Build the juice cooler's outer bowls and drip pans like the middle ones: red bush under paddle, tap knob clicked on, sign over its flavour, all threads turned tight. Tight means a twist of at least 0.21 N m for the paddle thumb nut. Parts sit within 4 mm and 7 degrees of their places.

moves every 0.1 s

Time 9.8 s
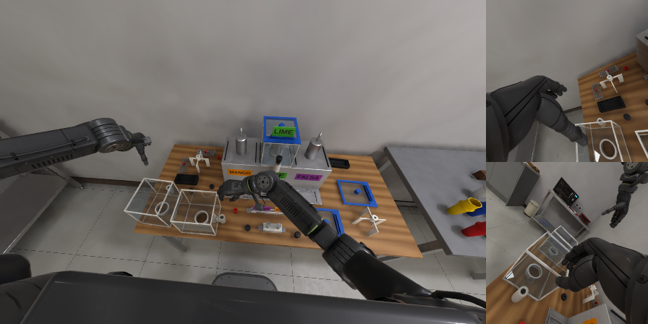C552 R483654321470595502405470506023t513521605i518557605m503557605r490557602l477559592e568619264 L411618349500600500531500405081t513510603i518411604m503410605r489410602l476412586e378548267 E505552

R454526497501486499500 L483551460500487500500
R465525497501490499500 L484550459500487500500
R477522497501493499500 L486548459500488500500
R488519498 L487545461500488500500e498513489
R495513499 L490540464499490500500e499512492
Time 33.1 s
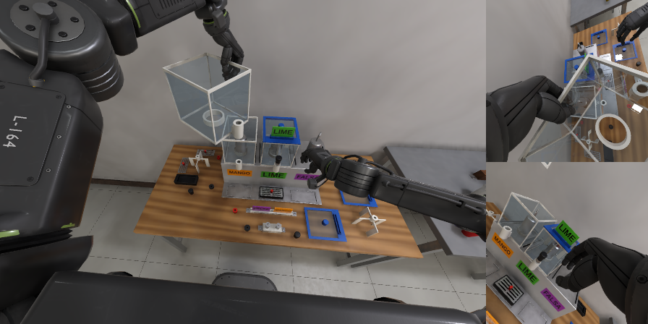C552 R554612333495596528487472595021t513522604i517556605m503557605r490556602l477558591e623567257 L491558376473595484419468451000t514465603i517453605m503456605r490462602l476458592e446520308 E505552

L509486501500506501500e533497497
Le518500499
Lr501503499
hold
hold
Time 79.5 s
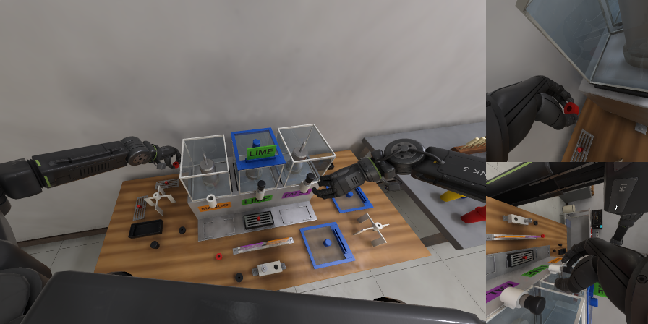C552 R561611312459580543425498434030t512518605i520561605m505561605r492534555l482533550e628548250 L431635355500600500460500408017t512477604i520447606m505446605r491465547l482465543e383561276 E505552

L511431495500504500500
L513432494499505500500e494478493
L516434492499506500500t500486496i499509497r500499500
L522438491499507499500
L530446487499510499500
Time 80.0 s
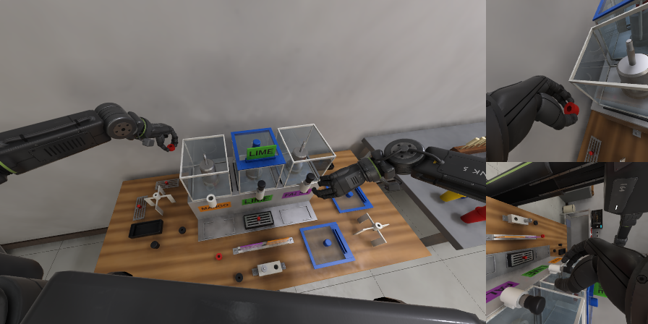C552 R561611312459580543425498434030t512518605i520561605m505561605r492534555l482533550e628548250 L437606353499600501453500412017t512477604i520447606m505446605r491464547l482465543e380552273 E505552

L538456484499513500500
L548469480500517500500
L554481478500519500500
L554494477500519499500e514496522
L550503479499518499500e514496522
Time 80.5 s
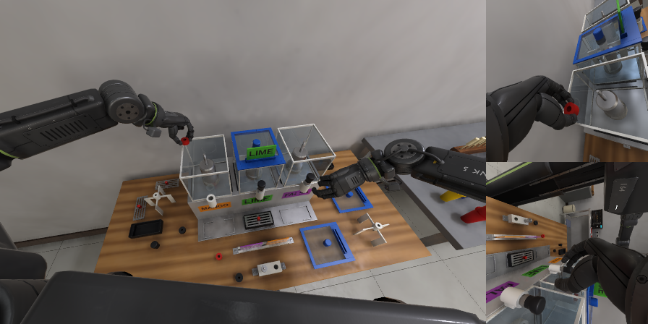C552 R561611312459580543425498434030t512518605i520561605m505561605r492534555l482533550e628548250 L456594345499600501433500425017t511477604i520447605m505446605r491464547l482465543e384549279 E505552

L539510483500514499500e513499519
L528514487500510500500e510505515
L516515492e506506509
L507514495500503500500
L502509498
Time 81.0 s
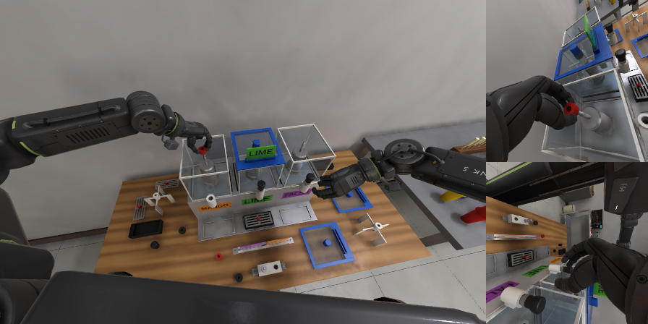C552 R561611312459580543425498434030t512518605i520561605m505561605r492534555l482533550e628548250 L468599340499600500423500436017t511477604i520447605m505446605r491464547l482465543e387550285 E505552

hold
Lt503486496
hold
hold
hold
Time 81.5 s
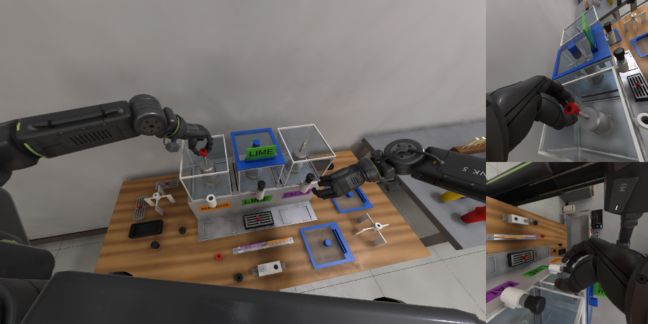C552 R561611312459580543425498434030t512518605i520561605m505561605r492534555l482533550e628548250 L469600340500600501423500436017t512477604i520447606m505447605r491464547l482465543e388551285 E505552

hold
L498500499
hold
hold
L500499499
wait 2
L500500500
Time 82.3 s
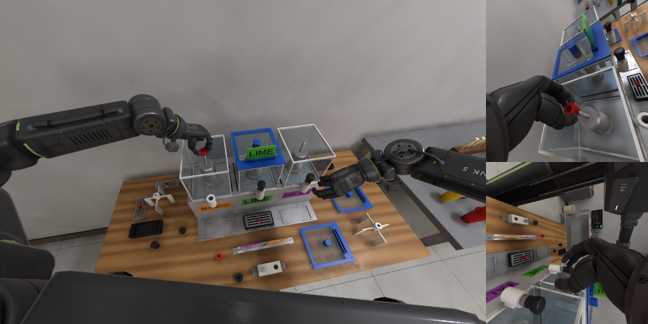C552 R561611312459580543425498434030t512518605i520561605m505561605r492534555l482533550e628548250 L468600340500600500423500436017t512477604i520447606m505447605r491464547l482465543e388551285 E505552

L500501500499500499500
L500502500
L500503499
L500504499
L499505499
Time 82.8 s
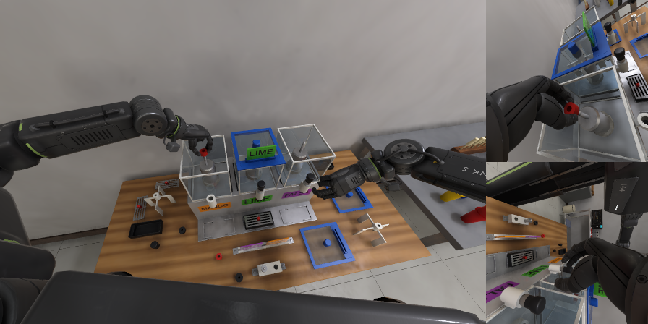C552 R561611312459580543425498434030t512518605i520561605m505561605r492534555l482533550e628548250 L469602340500600499423500436017t512477604i520447606m505447605r491464547l482465543e388551285 E505552

L499505499
L499504499
L500503499
hold
hold
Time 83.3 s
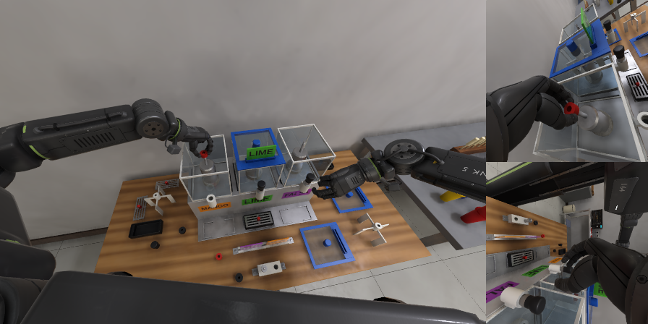C552 R561611312459580543425498434030t512518605i520561605m505561605r492534555l482533550e628548250 L469604340500600499423500436017t512477604i520447606m505447605r491464547l482465543e388552285 E505552

hold
L499503499
L499508499
L499513499
L500516499
L500518499
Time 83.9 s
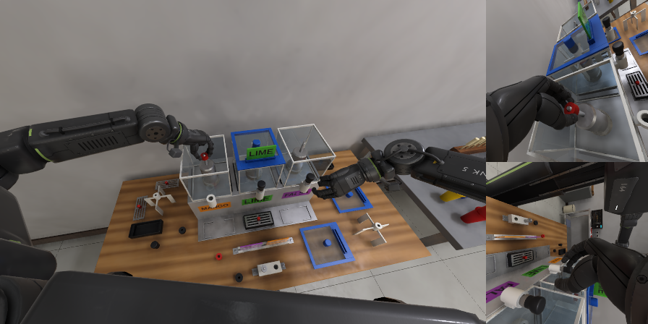C552 R561611312459580543425498434030t512518605i520561605m505561605r492534555l482533550e628548250 L468607340500600499423500436017t512477604i520447606m505447605r491464547l482465543e388554285 E505552

L500518499
L500518498
L500516499
L500513498
L499508499t500486496i498509497m501506497
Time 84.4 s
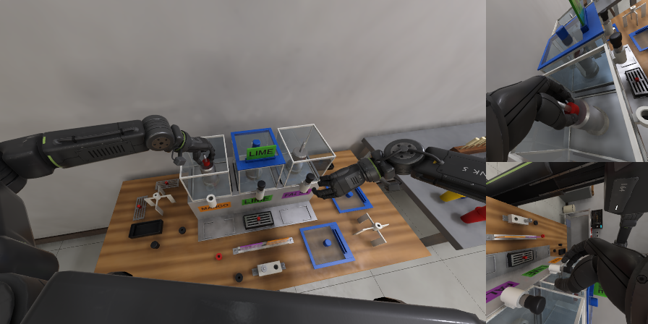C552 R561611312459580543425498434030t512518605i520561605m505561605r492534555l482533550e628548250 L468615340500600499423500436017t513477604i520447605m505447605r491464547l482465543e389557286 E505552

L500504499
hold
hold
hold
R491506496499502499500t500499500i500501500m500501500 L499500499t501489497i499506498m500505498
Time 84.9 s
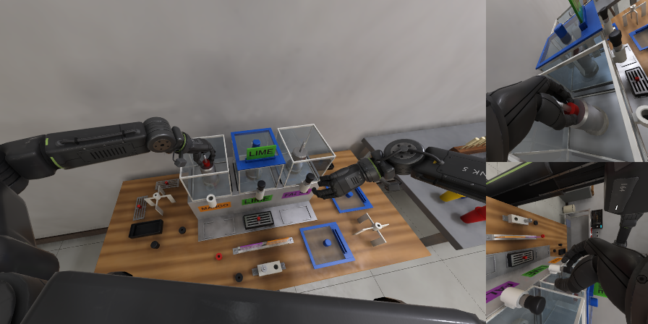C552 R561611312459580543425498434030t512518605i520561605m505561605r492534555l482533550e628548250 L469616340500600500423500436018t511477604i520448605m506447605r491464547l482465543e389557286 E505552

R481514491497503497500e498505509 L499499499t500496499i500502499m500502499
R468523486495506495500 Lt500501500i500499500m500499500
R461528483494507494500e493508523 L499497499t500501500i500499500m500499500
R454533481493508494500e488507533 L500490499t500501500i500498500m500498500
R451536479492509494500e483510540 L500481499t500502500i500498500m500498500e500496500
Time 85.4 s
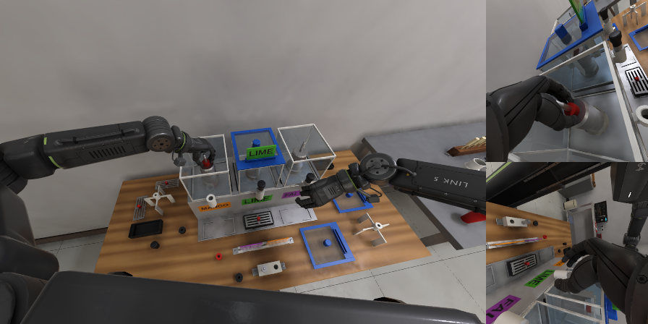C552 R548621307468586540420498440032t512517605i520562605m505561605r492534555l482533550e626550258 L468615340500600499423500436022t511479604i520446605m506445605r491464547l482465543e389556286 E505552

R449538478491509494500e478513546 L500470499t500503500i499497500m500497500e499486499
R448539478491510494500e472517549 L499461498
R447539477491510494500e467526548 L495457497501499499500t501500500i500497500m500498500r500502502l501502502
R447539477491510495500e463532545 L488459496r500502505l500502504
R446538477491510495500e461540539 L477468494502498497500t501499500m499499500r500501504l500501503
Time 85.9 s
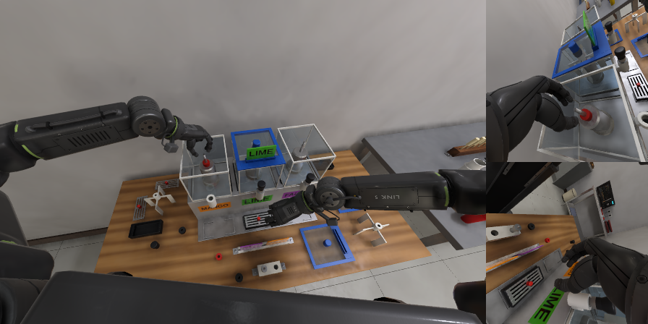C552 R527639297482593531412499452032t512517605i520562605m505561605r492534555l482533550e614559278 L467600340501600500423501436027t512481604i520442605m506441605r492466549l482467545e387550283 E505552

R447538478491510496500 L465478491503497496500i500499500r500500503l500500505
R447538478491510496500 L452491487504495495500
R447539478491510496500 L444502485505494495500r500500502
R448539479491510496500e458568497 L443516484505494495500
R448540479490510496500e457571485 L446527486504495495500r500500502
